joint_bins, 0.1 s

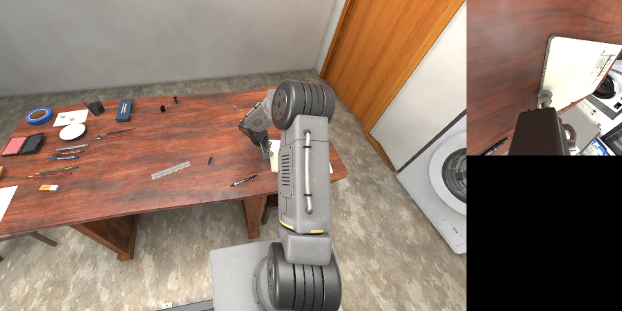R joints 13 48 14 97 -53 54 25, 541 -116 733, -9 -49 -87, 22 -86 46, 40. Torso joints 382. Base. Head -10 52. Camera 14 139 1431, 61 -10 -78, -17 -99 0

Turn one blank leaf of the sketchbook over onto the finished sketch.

128 129 128 128 128 128 128 255 128 128 128 128 128 128
